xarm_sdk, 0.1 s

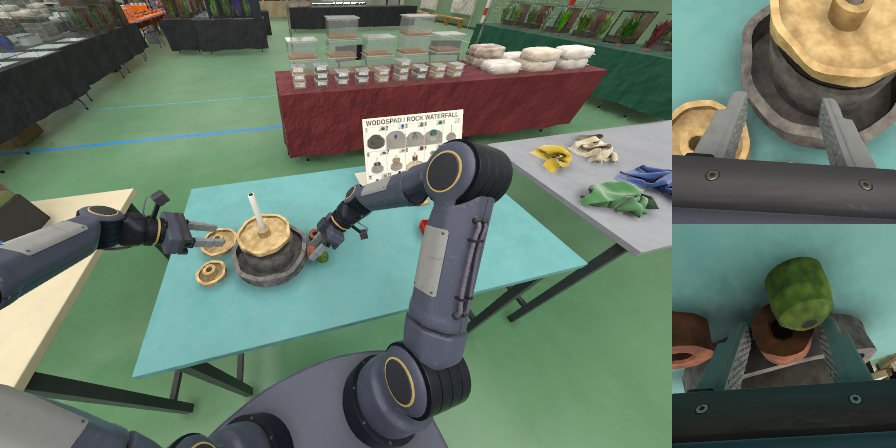R 469 -117 27, 3 66 -75, -94 27 21, 52. L 543 135 129, 19 -74 -64, -97 -25 0, 54. Base. Head -21 47. Camera 47 -29 606, 63 -25 -73, -37 -93 0
right.set_servo_cartesian([468.6, -117.5, 27.4, 164.5, 39.1, -116.1])
right.set_gripper_position(403)
left.set_servo_cartesian([542.5, 135.4, 129.1, -180.0, -50.0, -75.5])
left.set_gripper_position(420)
base.move(0.0, 0.0, 0.0)
head.move(-21.5, 47.0)

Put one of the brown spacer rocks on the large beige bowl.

right.set_servo_cartesian([469.5, -117.5, 27.7, 164.6, 39.1, -116.1])
right.set_gripper_position(271)
left.set_servo_cartesian([542.5, 135.3, 129.1, -180.0, -50.1, -75.5])
base.move(0.1, 0.1, 0.0)
